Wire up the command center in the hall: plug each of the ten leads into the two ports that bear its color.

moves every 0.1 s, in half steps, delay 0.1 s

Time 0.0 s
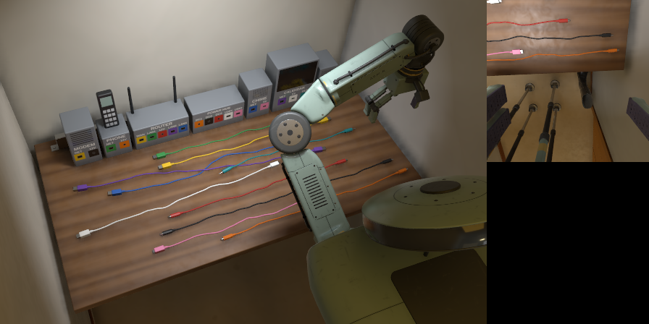C553 R610749481500600500594500535120e540730443

hold
B504502500
B514509500
B526517500
B537524500
B545528500
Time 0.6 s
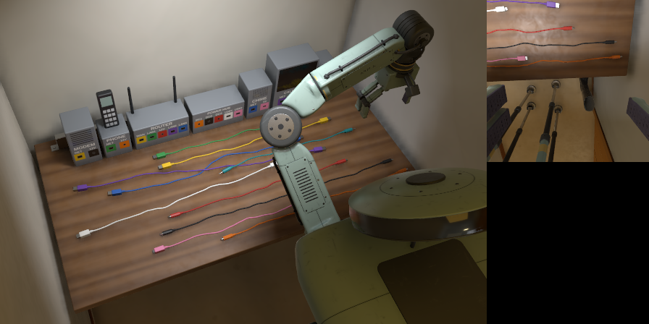C553 R601749488500600500594500535120e531730450

B548530499
B546529499
B540525500
B530519500
B517511500
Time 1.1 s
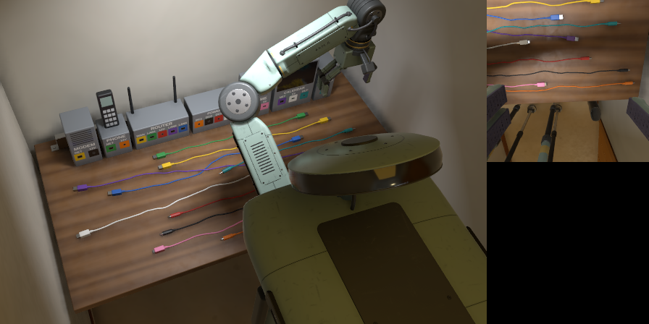C553 R580749504500600500594500535120e512730465

hold
hold
hold
hold
hold
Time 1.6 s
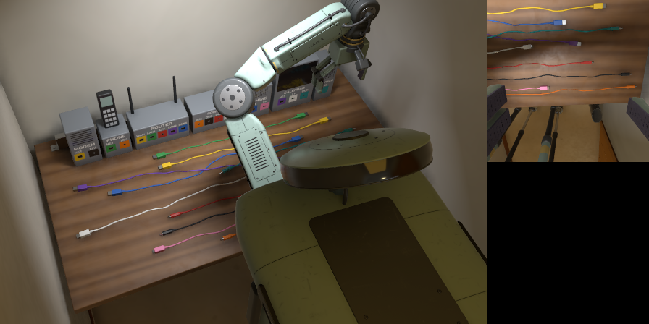C553 R578749506500600500594500534120e508730468

hold
hold
R490498491503500501500
R478496476507500502500
R459490456513498506500
R445486440518498508500
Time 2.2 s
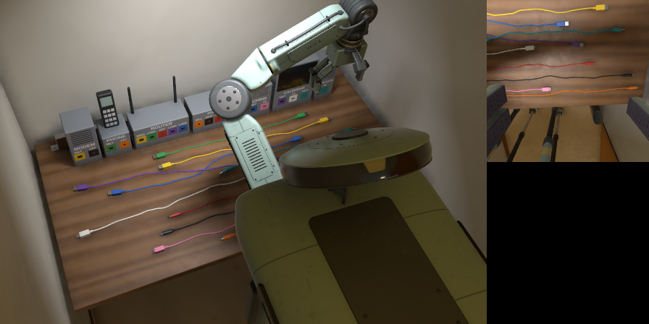C553 R575748502499600504594500535120e502729463

R431482426523498509500e430490428
R425482422523498509500e429490416
R424482418523498510500e432490406
R424482418523498510500e437494398
R424482418523498510500e440498388
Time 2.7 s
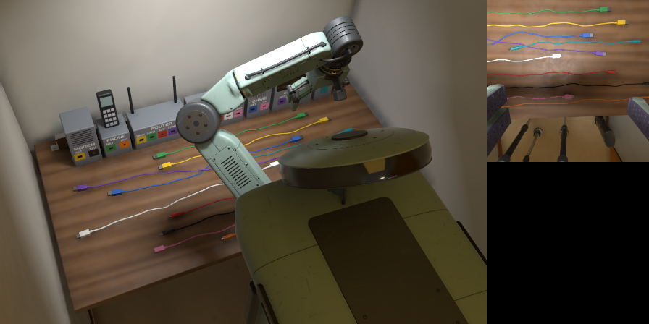C553 R556743482490596526593499536120e483727439

R423484416523496510500e445504380
R424484418521496511500e452510373
R427484421521498511500e460520372
R435486431519498510500e468526384
R446488442515498507500e479528401
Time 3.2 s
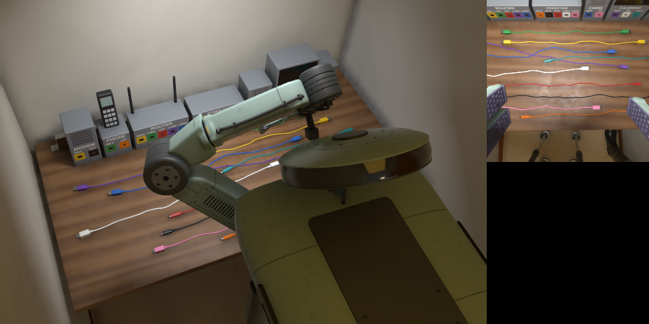C553 R535739459481586548592499538120e471732406

R464492462508498505500e489520431
R476496477504498505500e496512456
R490498491e498504479
R497498497500500500500
hold
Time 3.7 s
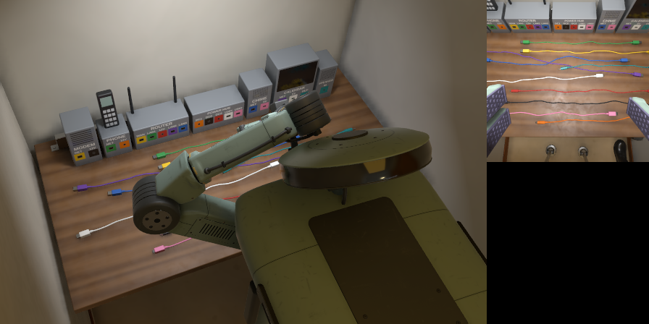C553 R528738452477582553592500539120e469735395

hold
R508508510497506499460e503498490
R519520523496512500460e506492481
R535538542493522498460e507488485
R551554560490532495460e502494521
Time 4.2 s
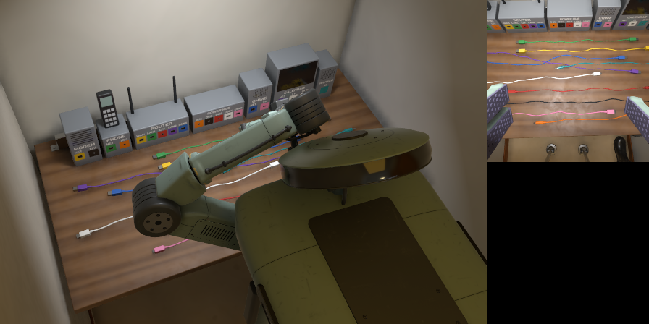C553 R530739454480583552594500535114e470735393

R561564571488538496460e495502564
R566568578486542497460e493512605
R569570579484542498460e498518618
R571570580485544499465
R574572581487544501500
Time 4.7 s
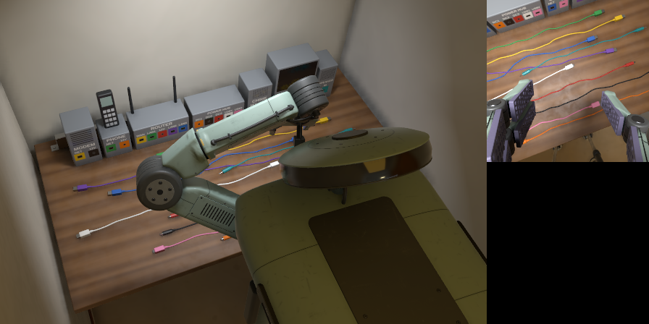C553 R548759475501590543600500497065e470736419

R571570580487544501500
R571570580486544503500e532546635
R574572581487544505500e543552636
R574574583488542507500
R573570579488542507500
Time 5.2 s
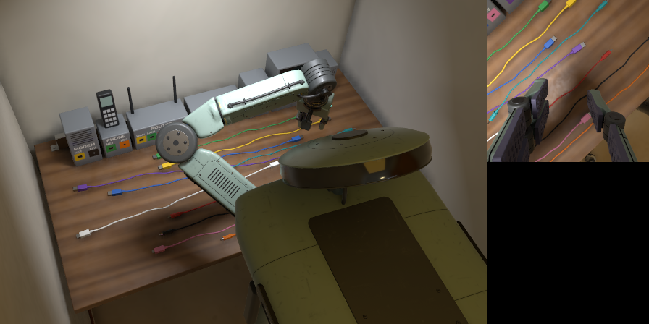C553 R568778498513596526590500457044e481745452

R573570579490542506500
R574572581490542508500
R574572583491544510500e588530586
R576572580492544512500e594530578
R572576577494542511500e599532569
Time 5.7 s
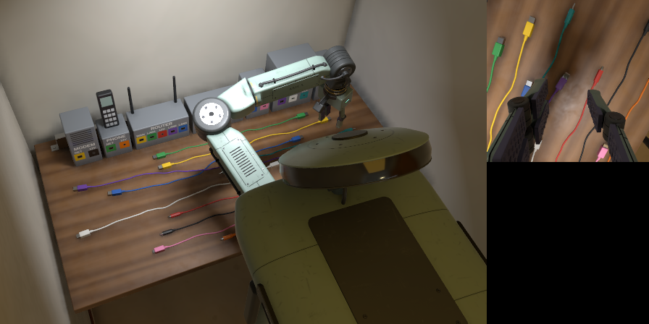C553 R585796518512599511569499428044e498753472

R568578571494538511500
R557572560495532510500
R546562547498526507500
R532546533500518504500
R518528519501510504500
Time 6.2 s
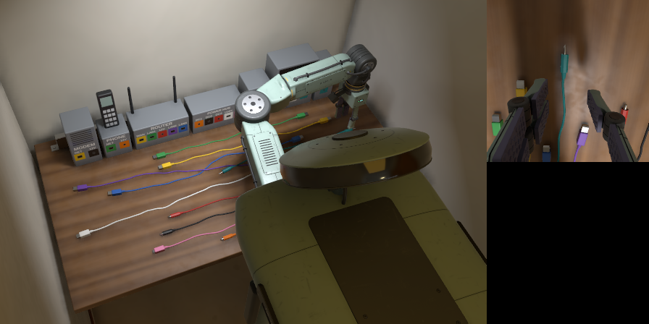C553 R603817536504600501540499408044e525764488

R510512509
hold
hold
hold
R499512498500500500475
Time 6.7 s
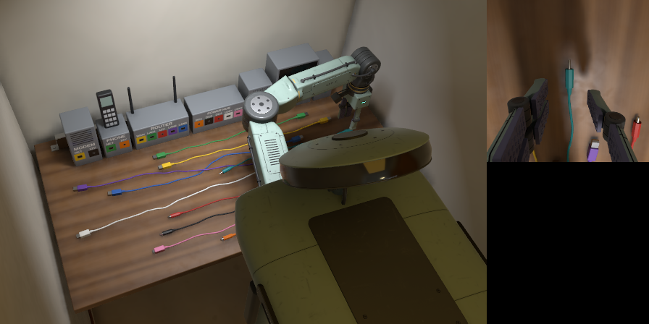C553 R604819538503600502538500407044e527764489

R499526496
R499536496e496514501
R499536498e496510500
R499534498
R499528498
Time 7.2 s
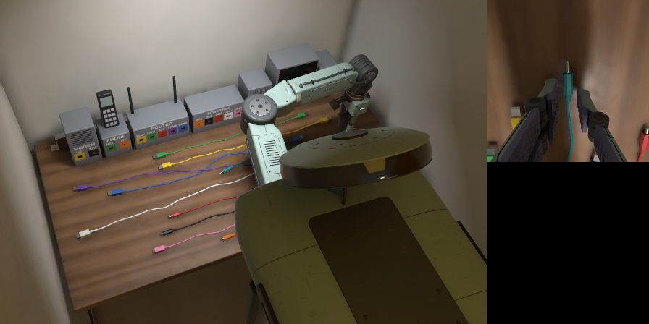C553 R604828537503600501538500407019e526768489

R502518499
R500512500
hold
R500502500500498500500
R500500500500498500481
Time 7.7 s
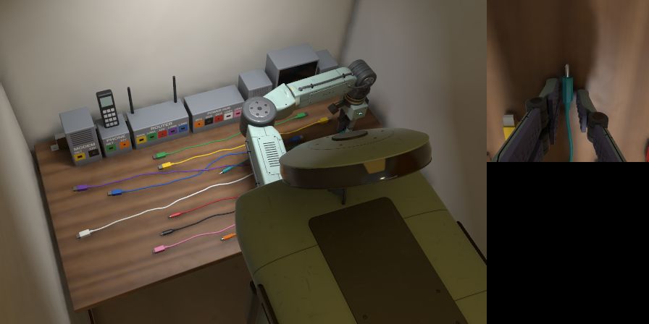C553 R604830537503600502538500408019e525770489

hold
hold
hold
hold
hold
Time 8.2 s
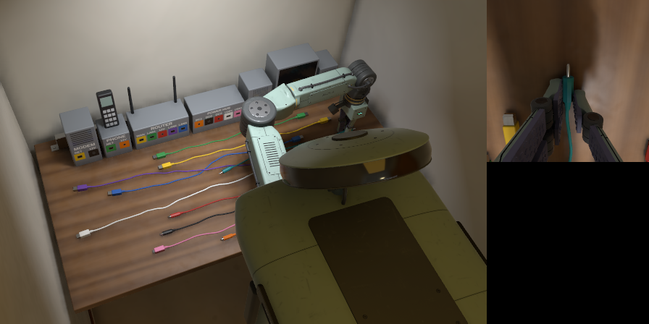C553 R604830537503600502538500408011e525770489

hold
hold
hold
hold
R500492500
R501482502
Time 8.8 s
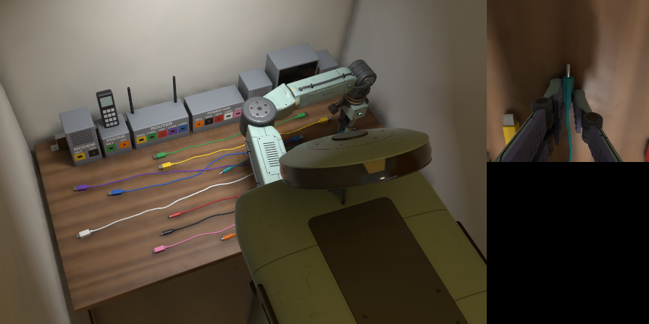C553 R604830537503600501538500408010e525769489

R500468504500496500500
R498454507500488500500
R494446513500476500500e506468498
R493446520500462500500e507466497
R492456524500454500500e510472498
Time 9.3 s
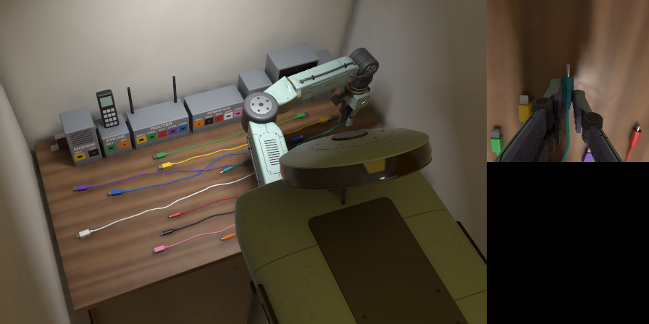C553 R603818540503600502554500416010e527763488

R489466528500450500500e511482500
R488482526500450500500e509490501
R490492525500450500500e511492502
R490498525500448500500e508490499
R490500525502450499500
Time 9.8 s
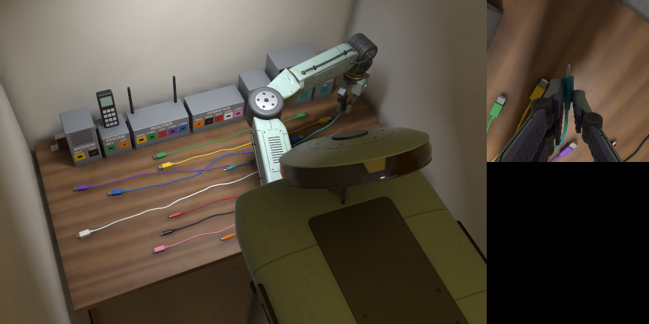C553 R601813547502600502585500447010e529760489

R490500525502450499500
R490502525500448500500
R490502525500448500500
R490500525500450500500
R492502524501452502500e518494502
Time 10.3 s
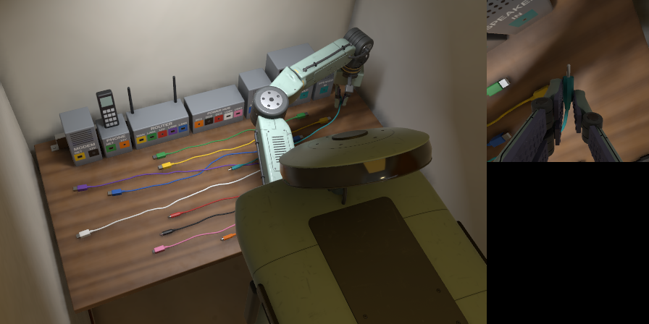C553 R598813554500600503600500499010e533760489

R490506525501454502500e518496502
R491516527502460499500e515508505
R490526525502468499500e510514505
R490528523500476500500e512512504
R493524520500482500500
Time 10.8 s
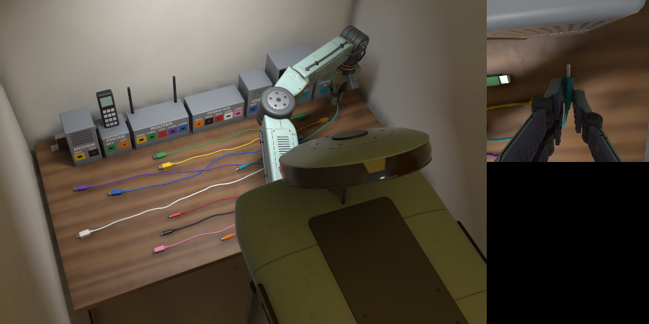C553 R595818561499600503594500533010e537761490

R496518512500488500500
R497512508502494499500
R497506503502498499500
hold
hold
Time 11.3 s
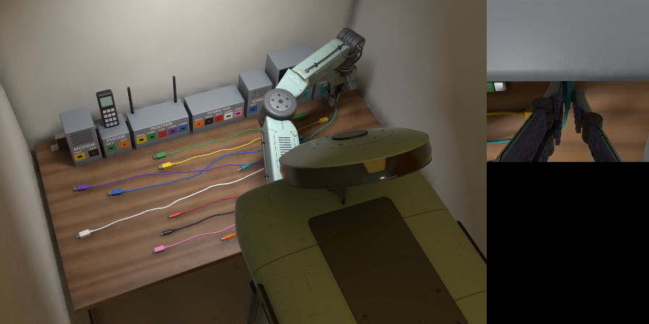C553 R594821563499600504592500539010e538763491

hold
R499500503498498501500
R496500506
R494500507500498500500
R493500505500496500500
R495500504
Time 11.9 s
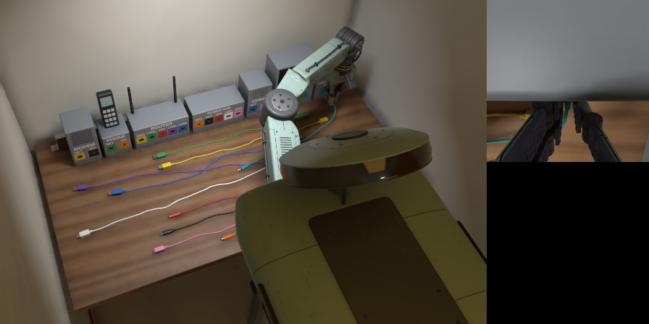C553 R593821564499600503592500540010e539763491

R496500506
R495500510
R496500512
R495500515
R492500518
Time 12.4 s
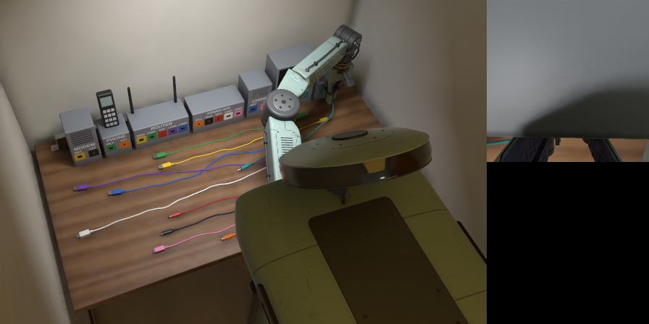C553 R592821567499600503591500541010e541764491

R490500523
R491500523
R493502520503500501500
R494502517
hold
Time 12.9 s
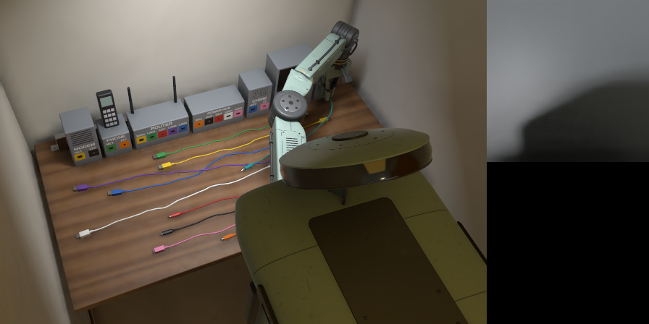C553 R591821570499600501591501541010e545765492

hold
R495502510
R498502505
R499500503
R500500500
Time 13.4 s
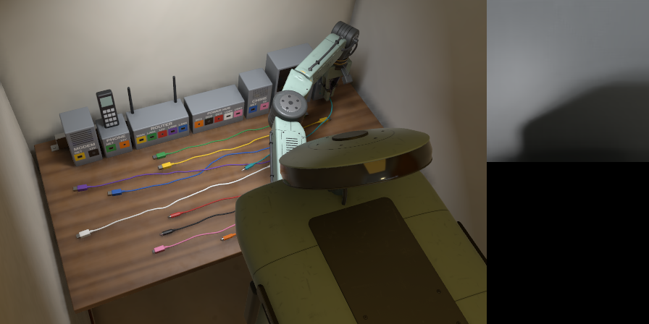C553 R591821570498600502591501541010e544765492

R500500500
hold
hold
R500500500500500500510
R500500500500500500508
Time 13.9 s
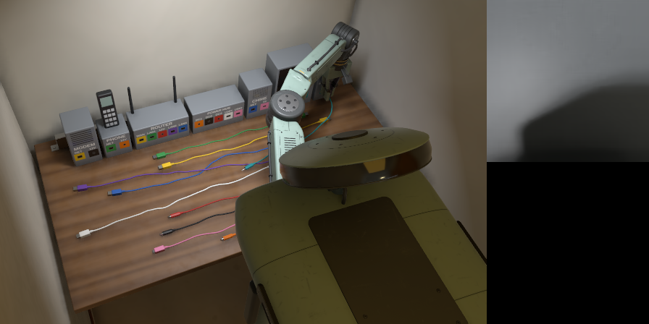C553 R591821570498600503591500541011e544765492

hold
hold
R502496499
R500488496
R498476488500496500500
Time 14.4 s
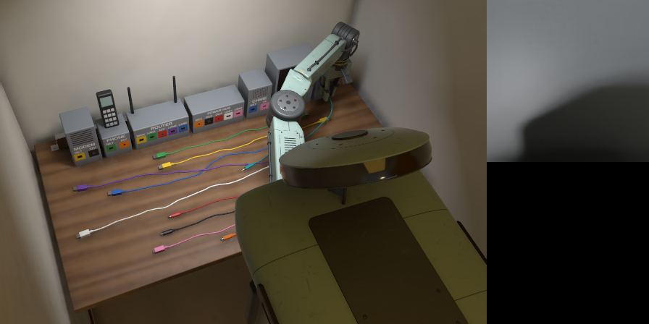C553 R591820570498600503591500541018e544765492

R490464480501490502500e473468491
R476460464503478501500e444466489
R457464450503462501500e417468480
R440474439503450501525e406468474
R433482438501446502500e411472468
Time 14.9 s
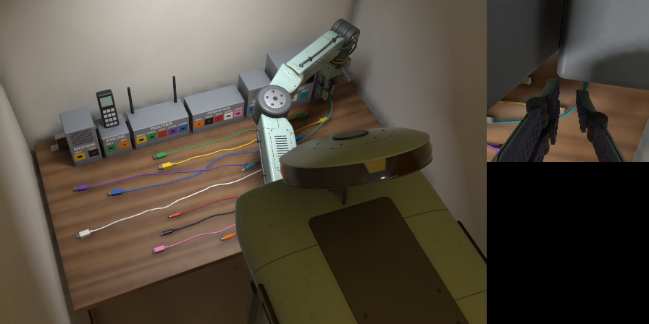C553 R584811560496600505580500560019e526756487

R430490439501444502500e416476464
R426494440501442504500e421478462
R427498442500442504500e431480460
R427500442500442504500e437480458
R427500444500442504500e440480454
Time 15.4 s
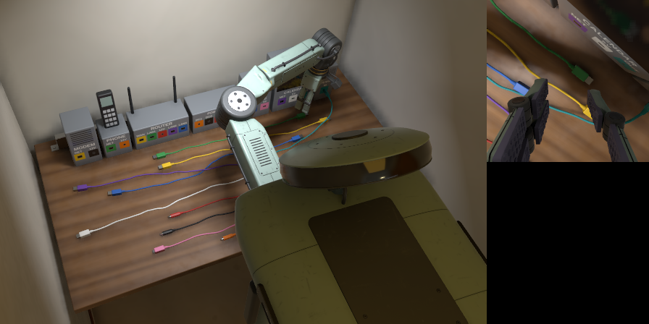C553 R564809543491600504538500592043e505749476

R425498443500440504500e441480452
R427498444499442503500e447480452
R428500446499444503500e451480450
R425500445498442505500e454480447
R428498446498444505500e459482447
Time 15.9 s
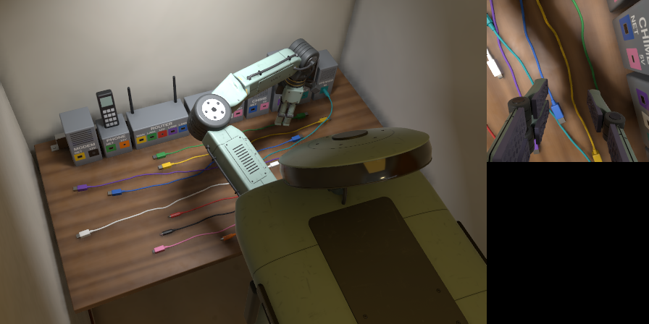C553 R544809528487599498484500599043e490743461

R433496448497448503500e463482448
R442494456497456503500
R457494465497466503500
R472496478499478503500
R485498489498490501500
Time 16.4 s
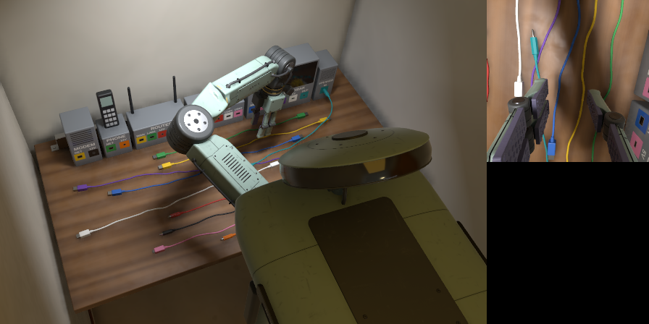C553 R529808516486599491445500584043e482740450

R494500496498496501500
hold
hold
hold
B496501500
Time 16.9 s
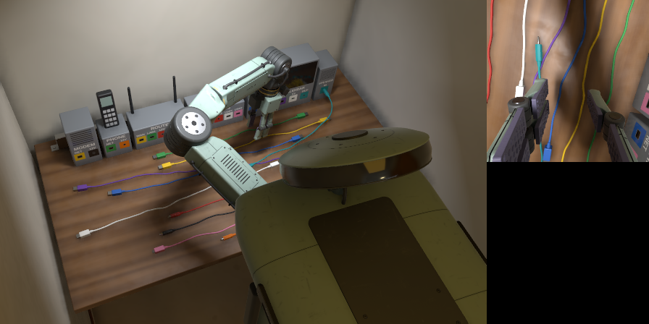C553 R528808515486599490442500582043e482740449

B485506500
R501498497 B472512500
B467515500
B472512500
B485507500
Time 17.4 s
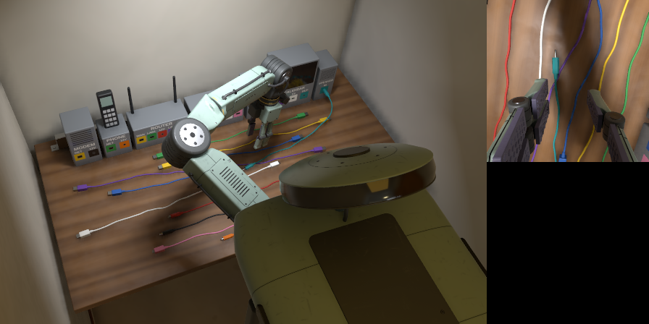C553 R527807502486599490443500582043e481740435

hold
hold
hold
hold
hold
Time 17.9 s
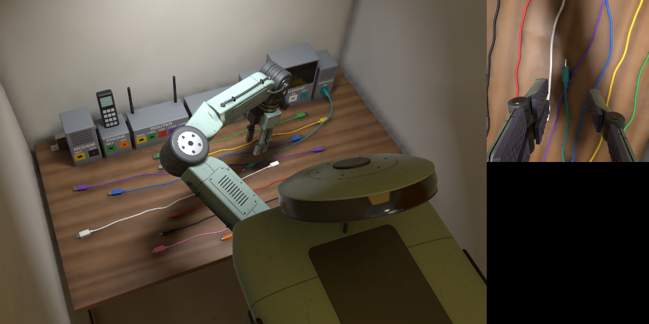C553 R527808500486598490443500582043e481740434

hold
R500512500
R502524499
R502540499
R502548499
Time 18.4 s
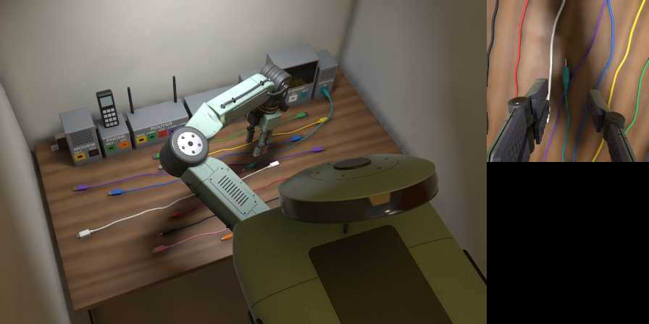C553 R527810500486598490442500582043e480741435

R501540497502500499500
R500524500
R500512500
hold
hold
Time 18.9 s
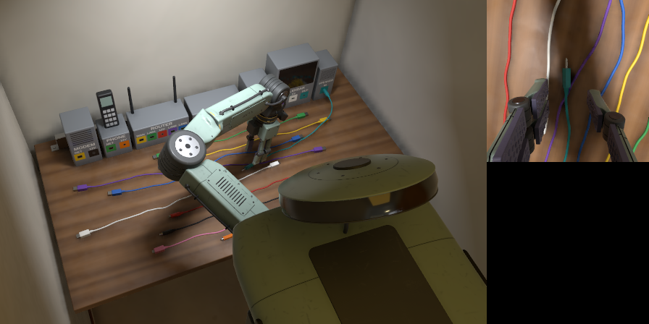C553 R527819500486599491442500582043e479745436

hold
R497510499505500492475
R497520497510500486500e473516469
R498530494511498483500e469522465
R499534496511498483500
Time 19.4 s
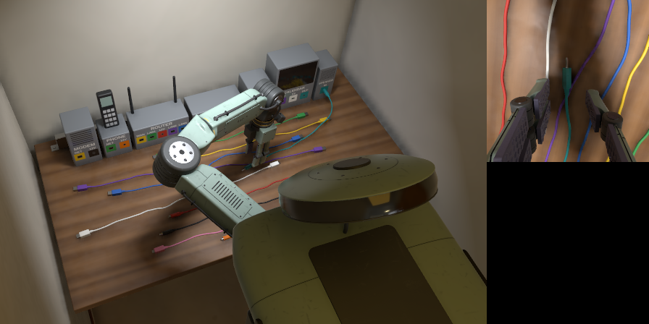C553 R527822499493600495442500582037e476747433

R499532498508500488500
R499524498
R499518498
R500512500
hold
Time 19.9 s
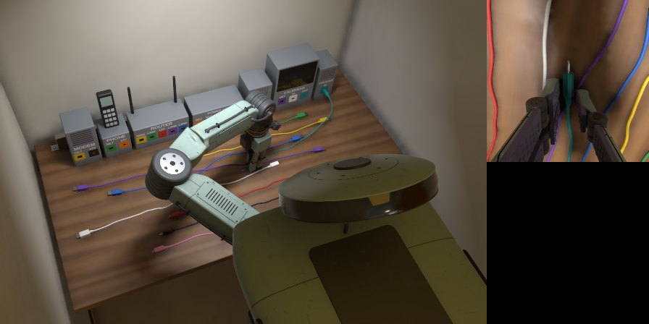C553 R526829498500600500442500582018e471753428

hold
R500500500500500500481
hold
hold
hold
hold
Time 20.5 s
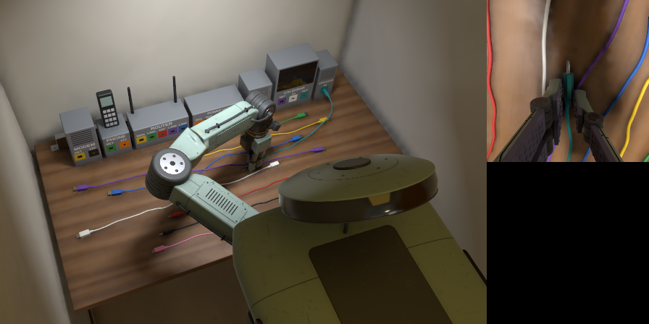C553 R526829499500600500442500582011e471754428

hold
hold
hold
R500498500
R498492501
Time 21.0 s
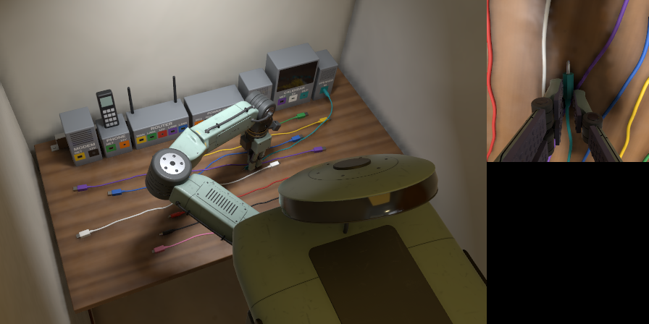C553 R527829499500600500442500582010e471754428

R495486498
R483486489
R469490482
R458494475e482492458
R455500472e483492455
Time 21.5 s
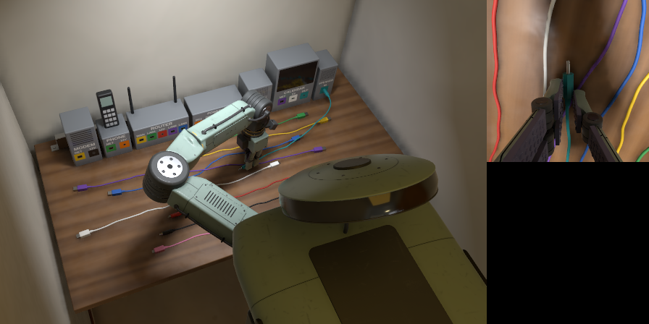C553 R523826497500600500442500582010e470753424

R466508479
R477514485
R485516489
R488512492497498503510
R488508492497498503508
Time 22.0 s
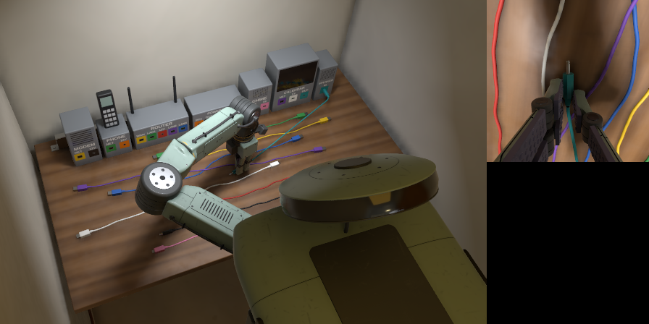C553 R517828493502600502442500582010e467753417

hold
hold
R503502501497500503500
R503502501493500509500
R503502503487500518500
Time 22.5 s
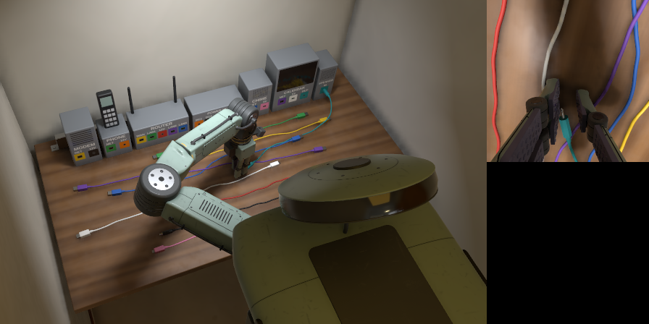C553 R515829492500600500441500581018e467753417

R505502502487500518500
R503502501489500515500
hold
hold
hold
